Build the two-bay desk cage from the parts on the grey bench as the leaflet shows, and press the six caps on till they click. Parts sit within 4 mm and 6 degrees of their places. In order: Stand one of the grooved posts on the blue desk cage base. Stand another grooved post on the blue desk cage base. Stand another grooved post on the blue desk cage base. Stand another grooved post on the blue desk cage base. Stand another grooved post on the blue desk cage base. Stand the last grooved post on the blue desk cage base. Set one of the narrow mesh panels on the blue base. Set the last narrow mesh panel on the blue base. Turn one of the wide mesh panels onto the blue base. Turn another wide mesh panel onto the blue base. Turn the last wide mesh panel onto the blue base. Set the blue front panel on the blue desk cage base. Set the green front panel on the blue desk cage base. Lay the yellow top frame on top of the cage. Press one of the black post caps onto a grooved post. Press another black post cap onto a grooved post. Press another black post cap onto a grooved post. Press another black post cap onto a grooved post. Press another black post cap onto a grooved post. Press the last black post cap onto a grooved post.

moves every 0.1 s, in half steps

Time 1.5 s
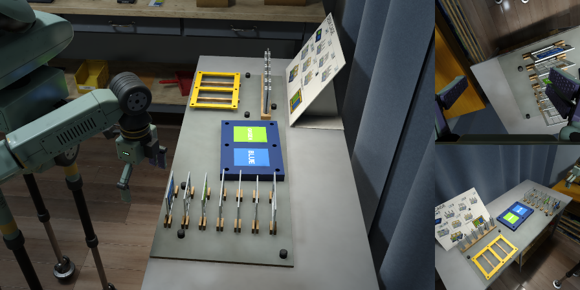C538 R456678442500600500544500590120e379643404

hold
B500502502
B502507506
B503513513
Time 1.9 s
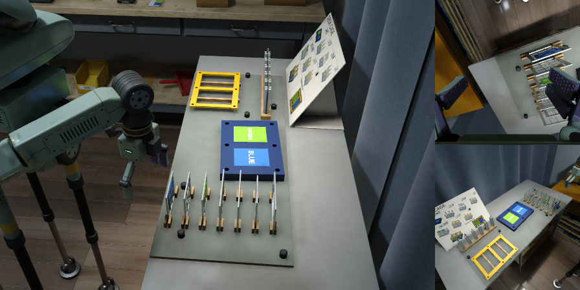C538 R458678445500600500543500590120e380643405

B505519519
B506525525
B507530529
B507535534
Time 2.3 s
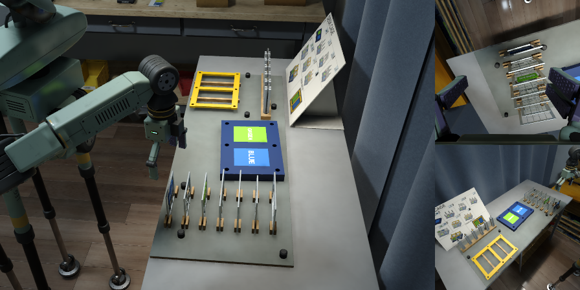C538 R469678460500600500537500593120e394643417

B508538537
B509540539
B509541540
B508540539
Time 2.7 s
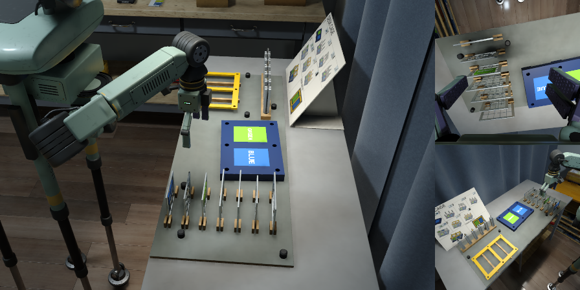C538 R486678495500600500524500597120e416643438

B508538537
B508537536
B507533533
B506529529
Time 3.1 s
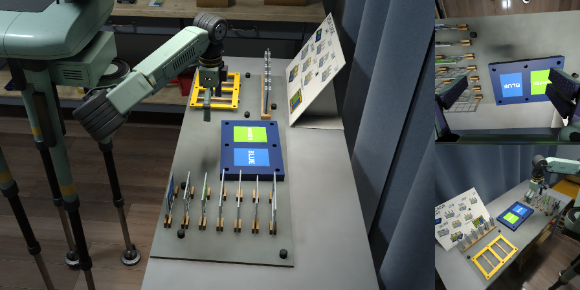C538 R496678523500600500513500599120e433643460

B505523523
B504518518
B503511512
B502505505
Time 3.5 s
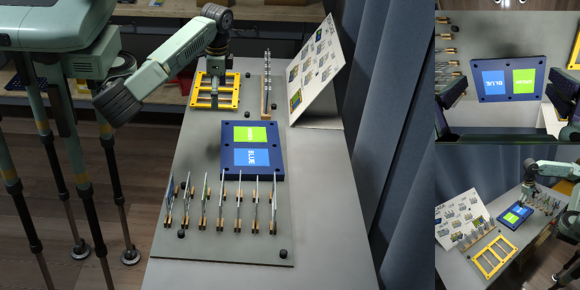C538 R500678536500600500509500600120e441643473

hold
hold
hold
hold
E495500
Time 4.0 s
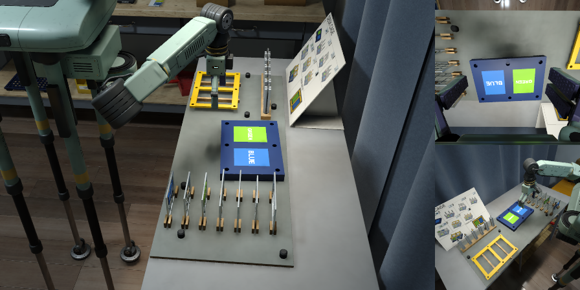C538 R500678536500600500509500600120e441643473

E475502
E443504
E410507
E384508
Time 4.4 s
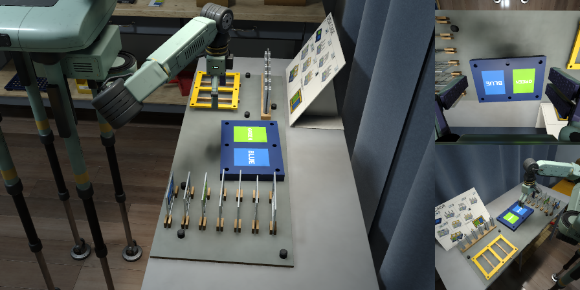C538 R500678536500600500509500600120e441643473

E374509
E380509
E403507
E437505
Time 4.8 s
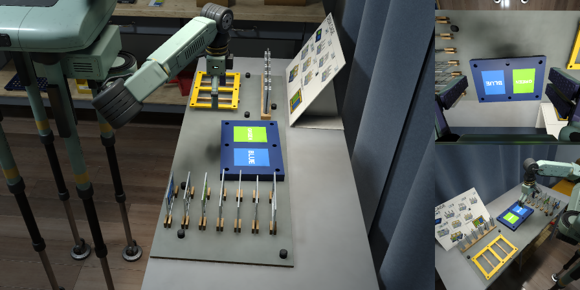C538 R500678536500600500509500600120e441643473

hold
hold
hold
hold
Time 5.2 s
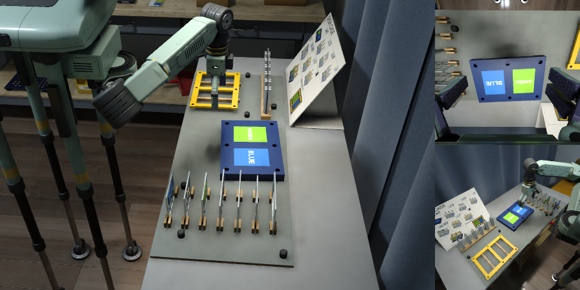C538 R500678536500600500509500600120e441643473

hold
hold
R504494504500504500460
R511488513500510500460
R525492530500526500460e528476520
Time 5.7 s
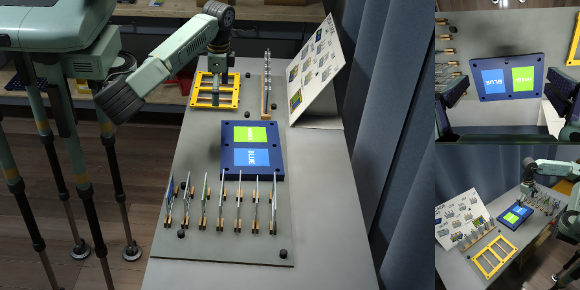C538 R502676538500600500515500599113e442641474

R540498545500540500460e552480528
R551502556500550500460e571488532
R555504562500554500460e589506535
R555506564500556498460e587510537
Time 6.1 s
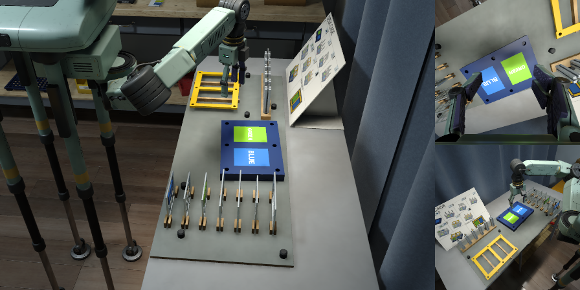C538 R513677551499600500551500586080e457639481

R555508564500556498463e582508543
R555508564500556498500e568498549
R555508564500556498500e566502551
R556510566500556498500e565504553
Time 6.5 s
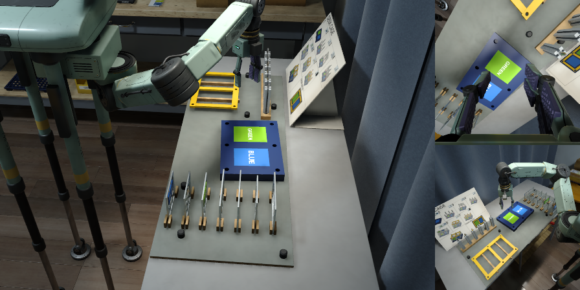C538 R524678563500600499579501561057e474640492

R556516566502556498500e565514553
R555522564502556498500e557510553
R557528563502556500500e557516555
R555542562500554498500e557528553
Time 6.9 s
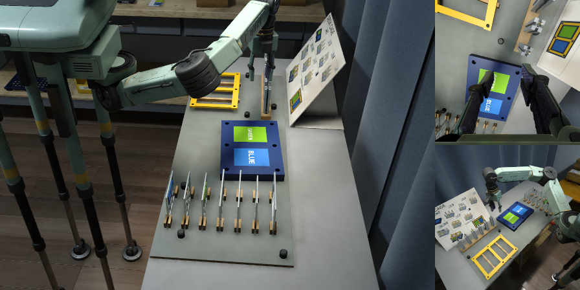C538 R538684579499600500599501517046e488642504

R549556556500550498500
R538570543502538498500
R524574526502524498500
R511570511
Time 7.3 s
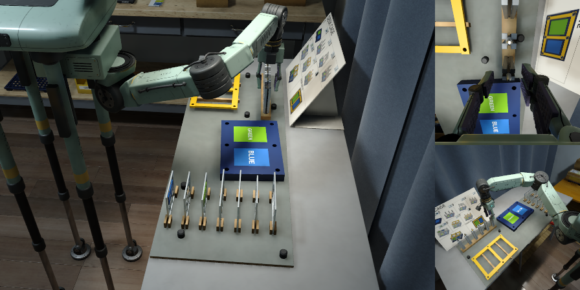C538 R545699587499600500600501491046e496648512

R502556502
R500538498
R500522500
R500510500
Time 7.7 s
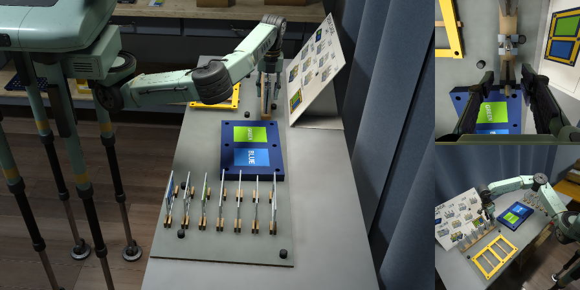C538 R545707587500600500600500492046e497652511

hold
hold
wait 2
R500502500500500500466
hold
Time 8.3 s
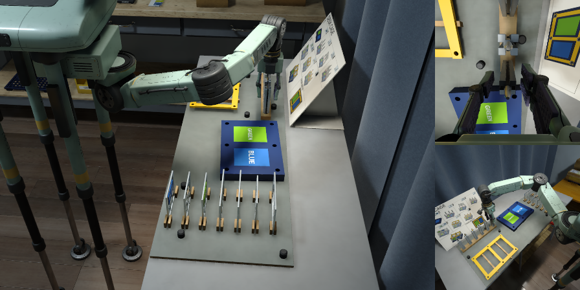C538 R545707587500600500600500492043e497652511

R500502500
hold
hold
hold
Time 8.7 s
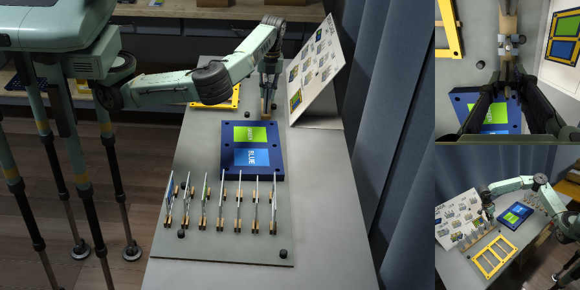C538 R545707587500600500600500492022e497652511

hold
hold
R500486500
R500472500
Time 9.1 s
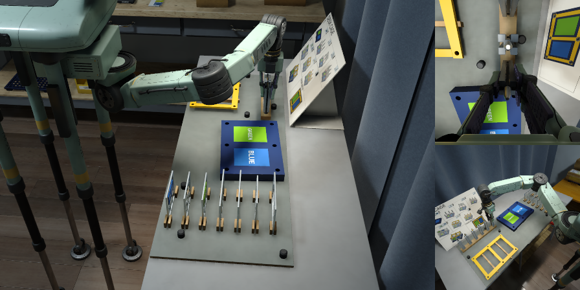C538 R545705587500600500600500492021e497652511

R500466500
R500468500
R500478500
hold
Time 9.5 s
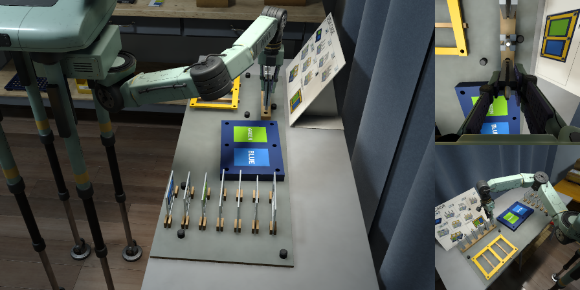C538 R545700587500600500600500492021e496649512

hold
R500500500
R498498498
R493492487
R488488471
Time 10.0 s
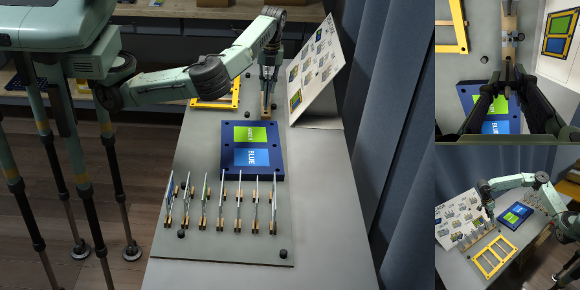C538 R544699585500600500600500492021e495649511

R475486444
R463488423
R458492407500498502500
R456496403
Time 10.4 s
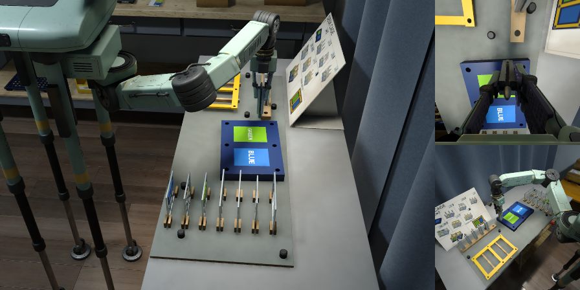C538 R536696568500600500600500493021e485648497

R454496402500498502500
R454496402
R453496400498498502500
R456498401
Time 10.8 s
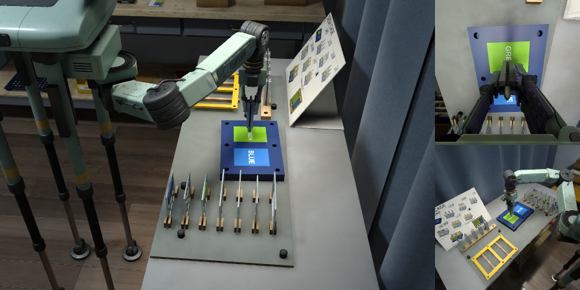C538 R526696546500600500600500494021e469650481

R455498399500498502500
R454496400500498502500
R456498401498498502500
R456500403498496502500e409504469
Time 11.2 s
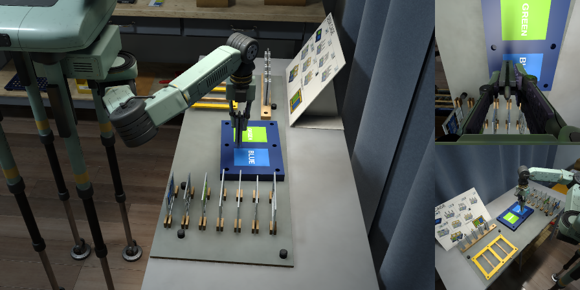C538 R516695524500600500600500496021e450655470

R460502411e408488480
R463502417e418498483
R470504434
R478508454
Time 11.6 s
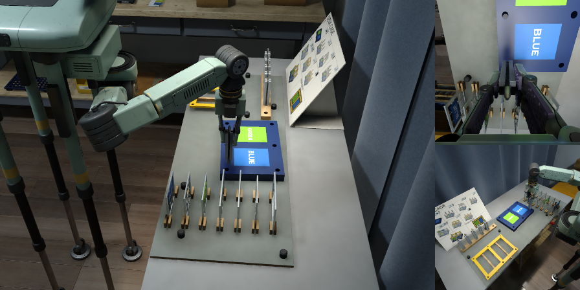C538 R508696508499600501600501496021e433656466

R488510475
R495512490
hold
hold
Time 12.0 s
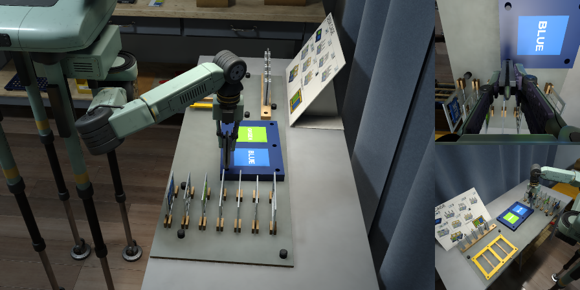C538 R507698506499600500600501497021e430658465

hold
R500502500500498500500
R502504500500498498500
R502506500500498498500
R500508500
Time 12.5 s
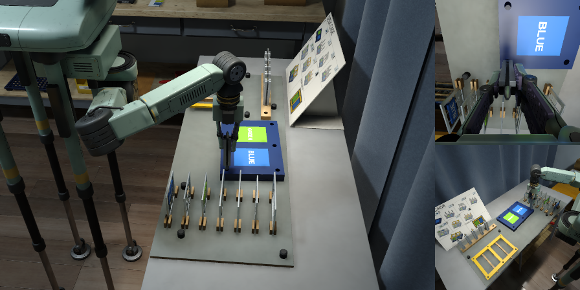C538 R507699506500600500600500498021e430658465

R500510500
R500512500
R500510500
R500510500
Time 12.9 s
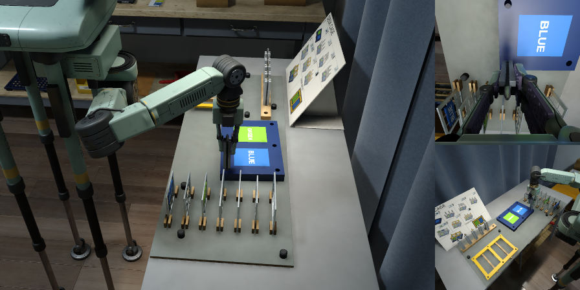C538 R507701506500600500600500498021e430660465

R500510500
R500510500
R500510500
R500510500
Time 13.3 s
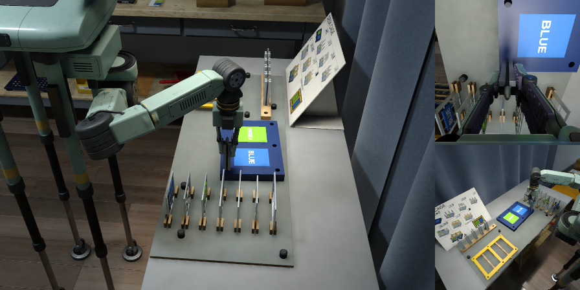C538 R507704506500600500600500498021e429661464

R500508500500500500516
R500504500
hold
hold
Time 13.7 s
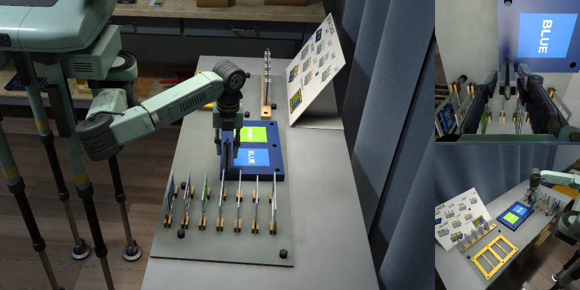C538 R507705506500600500600500498037e429661464

hold
hold
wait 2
R500482500
R500464502
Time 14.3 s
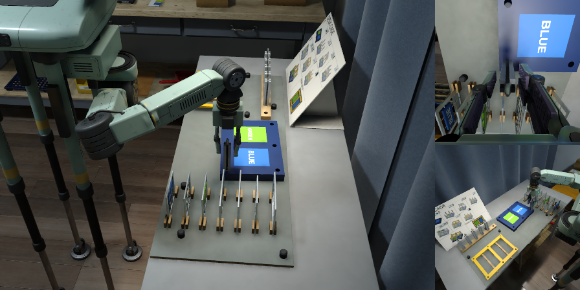C538 R507702506500600500600500498038e429661464

R500454502
R503450508
R513456531
R525464558
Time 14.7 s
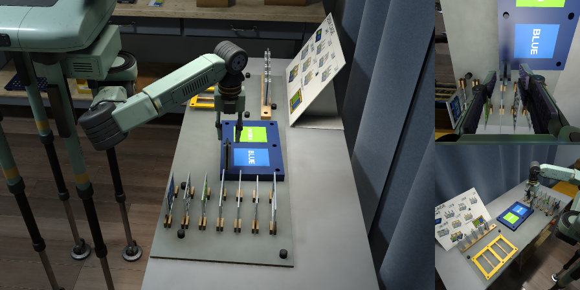C538 R509693509500600500600500498038e432655466

R535474581500502500500
R538482593
R538488599502502500500
R541494601
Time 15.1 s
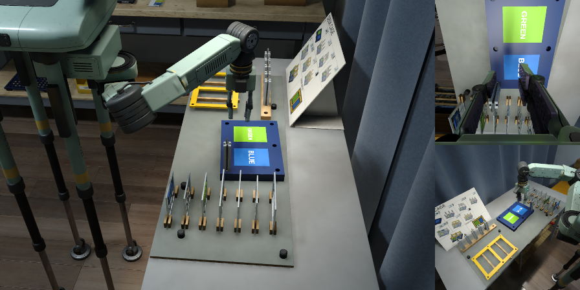C538 R518688532500600500600500496038e449647473

R543496603500502500500
R543496601500502498500e584486549
R541498601502502498500e589504551
R540500599e583502557
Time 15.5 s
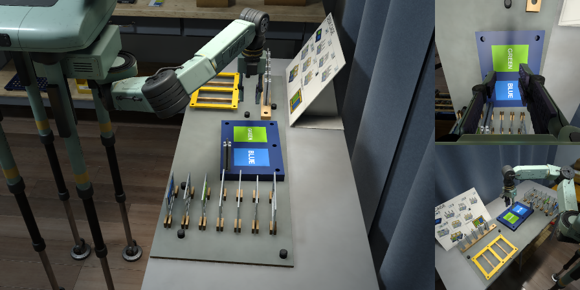C538 R527688554500600500600500495038e468644484

R543500601502502500500
R541498601500504498500e578504572
R541500601e580520574
R543504601502502498500
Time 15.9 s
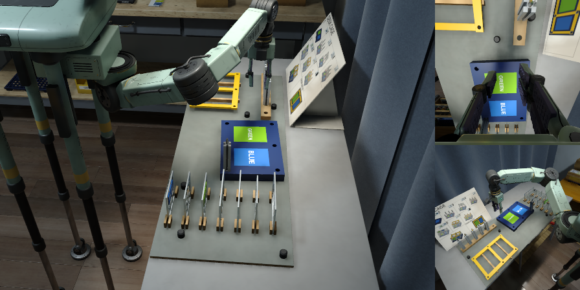C538 R536687577500600500600500493038e486645500

R543508603
R540512597
R535518583500502498500
R528526566
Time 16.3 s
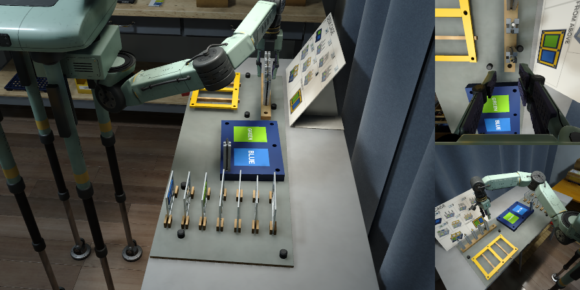C538 R544691597500600499600500492038e498646519

R517540541
R509550517
R504556504
R500556500502500500500
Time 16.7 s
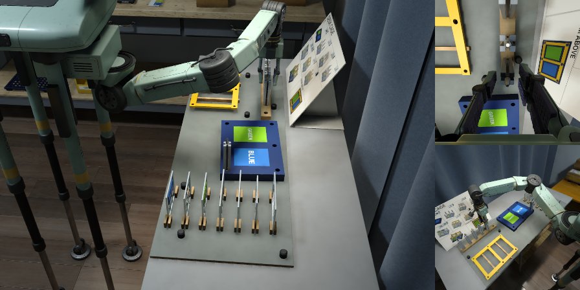C538 R546702601500600500600500492038e502650523

R500542498
R500526498
R500510500
R500504500
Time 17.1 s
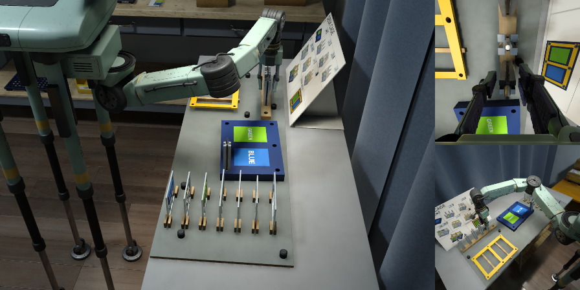C538 R546707601500600500600500492038e502653522

hold
hold
R500500500500500500475
R500502500
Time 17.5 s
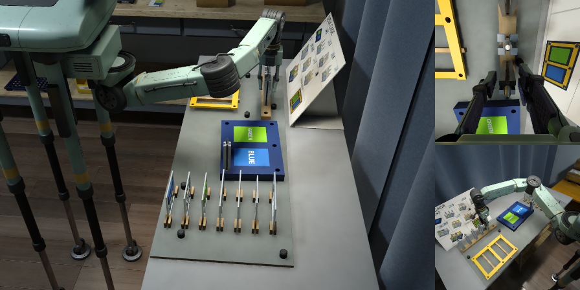C538 R546707601500600500600500492037e502653522

hold
hold
hold
hold
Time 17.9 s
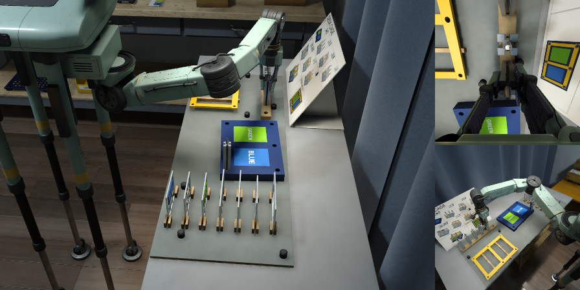C538 R546707601500600500600500492022e502653522

hold
hold
R500486500
R500472500
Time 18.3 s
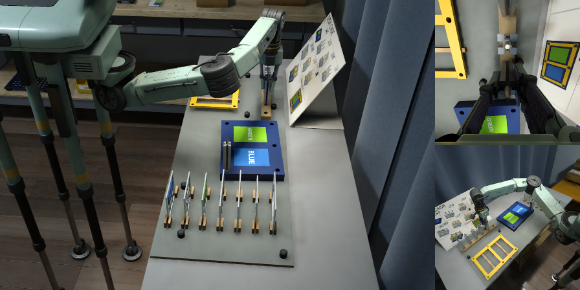C538 R546705601500600500600500492021e502653522

R500464500
R500466500
R500480500
hold
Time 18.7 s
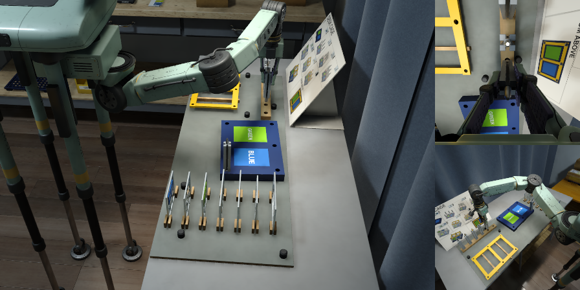C538 R546700601500600500600500492021e501650523

hold
R501494488
R500488470
R499488444
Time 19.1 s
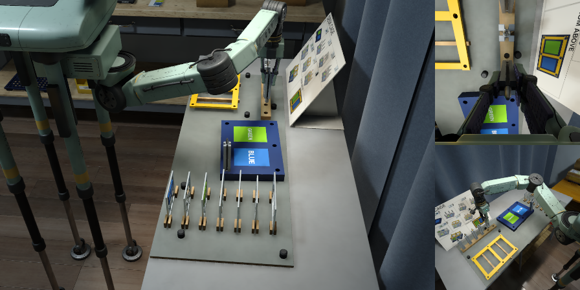C538 R546698596500600500600500492021e500650520

R499490422
R502492405500498500500
R500494398
R499494396
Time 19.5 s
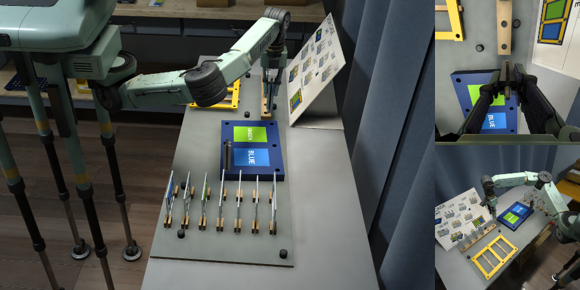C538 R546697578501600501600499492021e493650506

R501494396500498502500
R501496396
R501498396498498500500
R500498398498498500500
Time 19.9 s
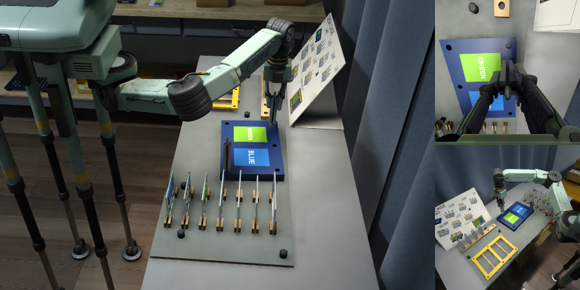C538 R546696555500600501600500494021e483652492

R500496398
R502496398498498500500
R501498396
R500500400500498500500
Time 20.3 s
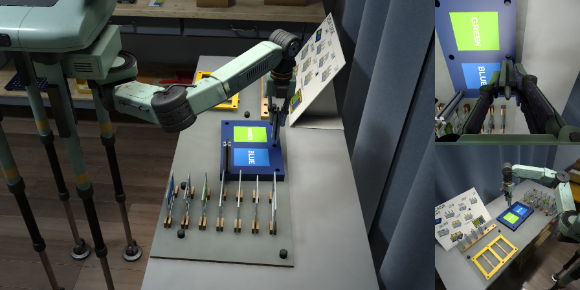C538 R546695529500600500600500495021e473654483

R500500398
R500500408498498500500
R501502420
R501506438
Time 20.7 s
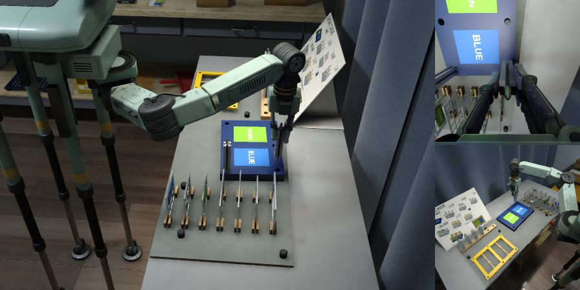C538 R546696510500600500600500497021e466656477

R500508454
R500510476500498500500
R499510492
R500508498
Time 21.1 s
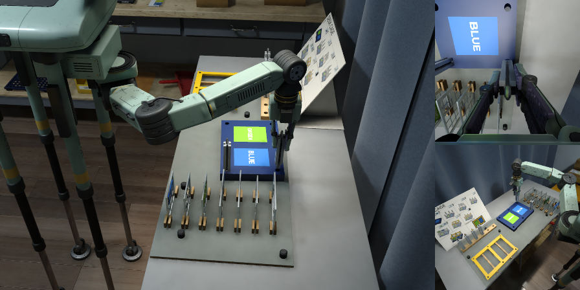C538 R546698505500600500600500498021e464658475

hold
hold
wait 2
R500504500
R500506500
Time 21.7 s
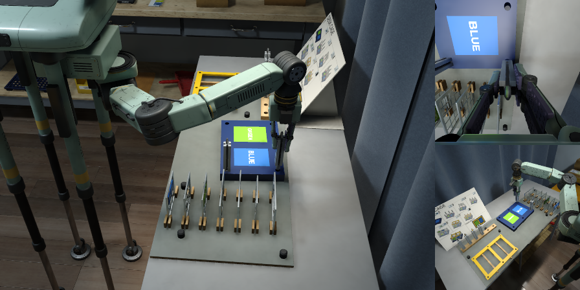C538 R546698505500600500600500497021e463658475

R500510500
R500510500
R500510500
R500510502
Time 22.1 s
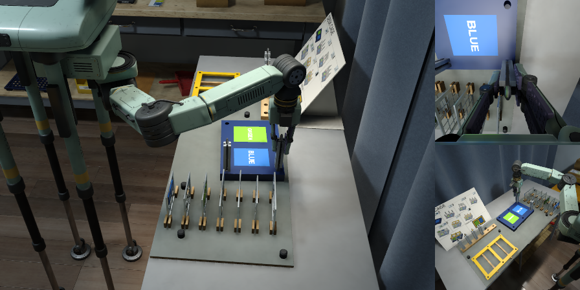C538 R546701505500600500600500497021e463659475

R500512502
R500510500
R500510500
R500510500
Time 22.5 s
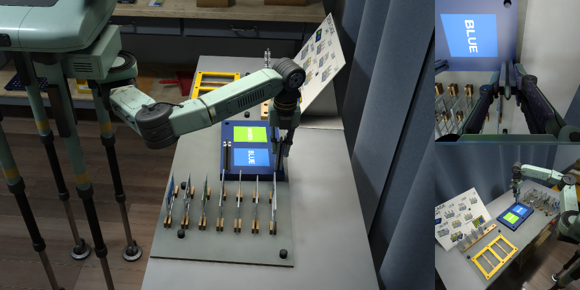C538 R546703505500600500600500497021e463660474

R500510500
R500508500500502500516
hold
hold
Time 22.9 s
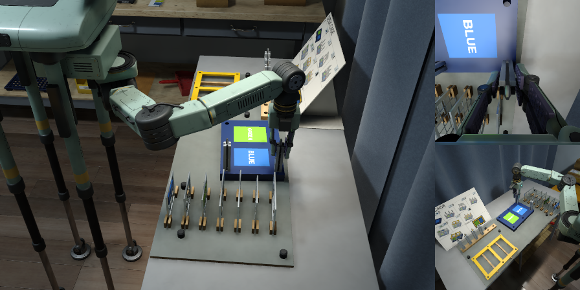C538 R546705505500600500600500497030e463661474

hold
hold
hold
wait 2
R500484500
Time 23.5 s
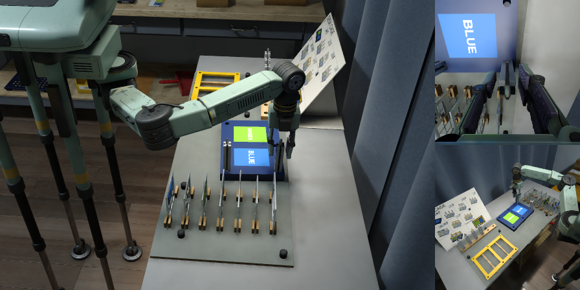C538 R546705505500600500600500497038e463661474

R500466500
R499452506
R500448518
R500456544
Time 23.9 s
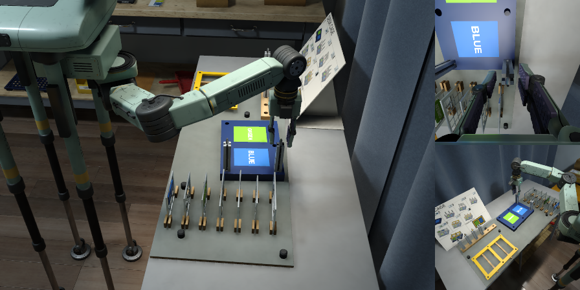C538 R546694508500600500600500496038e464656476

R500468572
R502482594
R503492604500502500500
R501498606
